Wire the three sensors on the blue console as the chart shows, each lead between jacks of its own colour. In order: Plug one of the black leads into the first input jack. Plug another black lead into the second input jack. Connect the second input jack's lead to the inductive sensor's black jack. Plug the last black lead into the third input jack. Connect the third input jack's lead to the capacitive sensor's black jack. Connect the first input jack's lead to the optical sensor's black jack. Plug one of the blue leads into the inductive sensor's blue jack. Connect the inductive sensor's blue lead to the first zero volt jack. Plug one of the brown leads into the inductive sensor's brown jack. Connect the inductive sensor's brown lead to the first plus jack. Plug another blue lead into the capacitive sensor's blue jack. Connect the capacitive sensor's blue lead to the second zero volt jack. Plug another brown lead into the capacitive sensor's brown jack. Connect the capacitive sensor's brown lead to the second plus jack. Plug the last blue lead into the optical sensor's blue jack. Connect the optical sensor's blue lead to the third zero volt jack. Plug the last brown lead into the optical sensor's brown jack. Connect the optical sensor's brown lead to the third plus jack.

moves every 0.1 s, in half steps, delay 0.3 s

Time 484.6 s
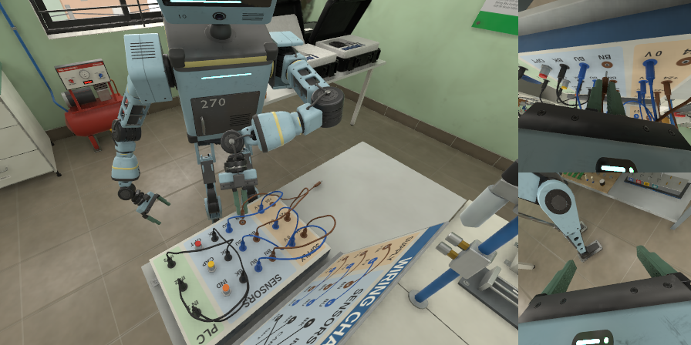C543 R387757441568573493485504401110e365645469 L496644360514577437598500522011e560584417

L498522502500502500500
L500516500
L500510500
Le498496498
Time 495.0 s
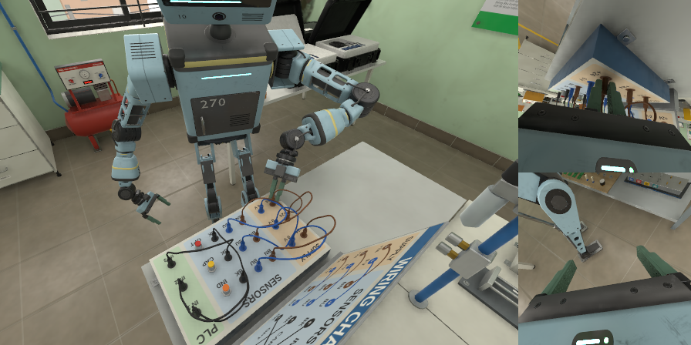C543 R387757441568573493485505401110e365645469 L521652378473571435592500461011e601594451

hold
hold
hold
L502498500
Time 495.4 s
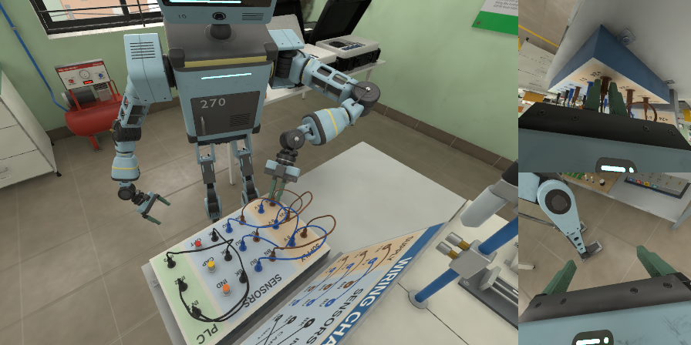C543 R387757441568573493485504401110e365645469 L521652379473572436592500461023e601593450

L507484512
L512468527
L527448544
L540434555500500500531
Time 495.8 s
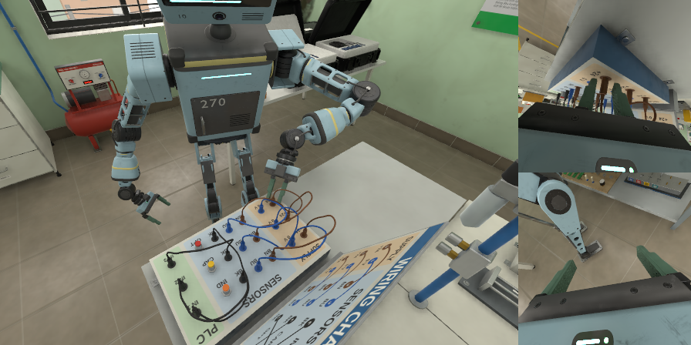C543 R387757441568573493485505401110e365645469 L522651380473572436592500461028e602592451

L556424560
L565424561
L564428556e534450608
L560436550
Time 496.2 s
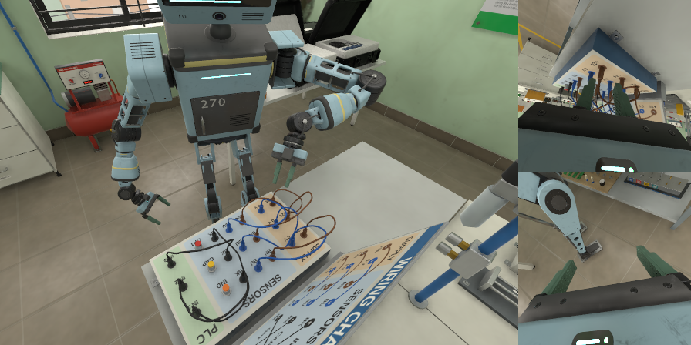C543 R387757441568573493485504401110e365645469 L528639389473572436592500461040e607586460

L545452537
L534466522
L519482509
L506494502
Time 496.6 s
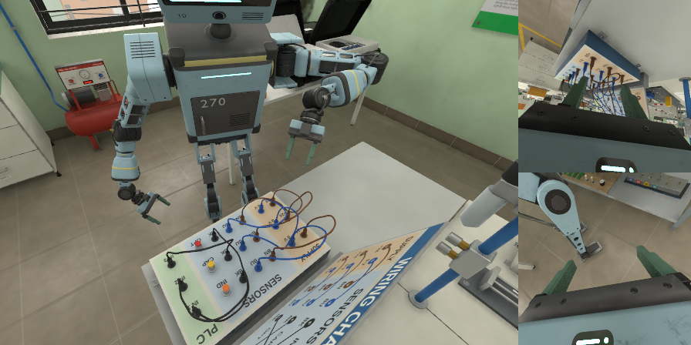C543 R387757441568573493485504401110e365645469 L543623402473572436592500461059e615576487

hold
hold
hold
hold
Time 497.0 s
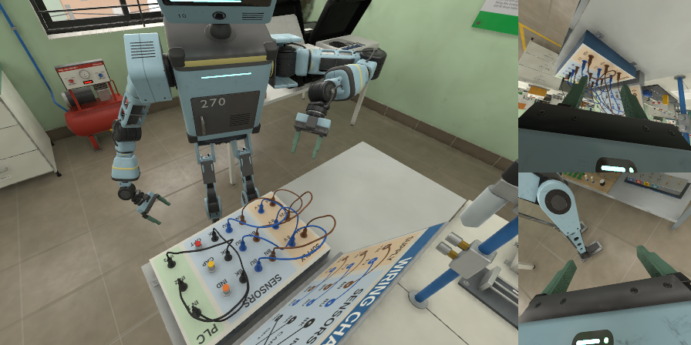C543 R387757441568573493485505401110e365645469 L545621403473572436592500461059e616575491

hold
hold
hold
hold
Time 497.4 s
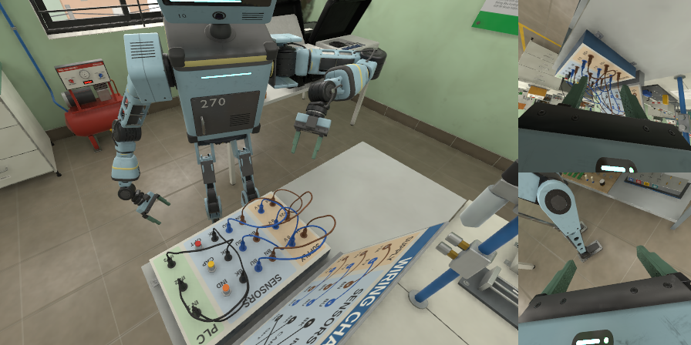C543 R387757441568573493485504401110e365645469 L545621403473572436592500461059e616575491

hold
hold
hold
hold
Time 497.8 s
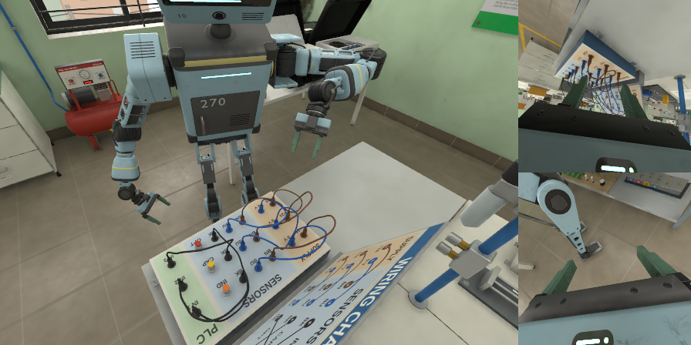C543 R387757441568573493485504401110e365645469 L545621403473572436592500461059e616575491

done
